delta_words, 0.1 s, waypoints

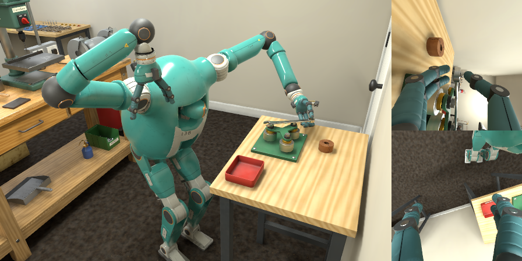R -161 430 910, 0 100 0, 70 0 71, 126, tips 0 -75 146, 12 74 147, -12 74 147. L 448 648 1170, 6 14 -99, -1 -99 -14, 26, tips 0 22 145, 12 -21 146, -12 -21 147. Base. Camera 1591, -3 50 87, 100 5 0

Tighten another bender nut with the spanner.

R left 1 tipaway 0 L close 5t500496500i500504500m500505500 B500501500
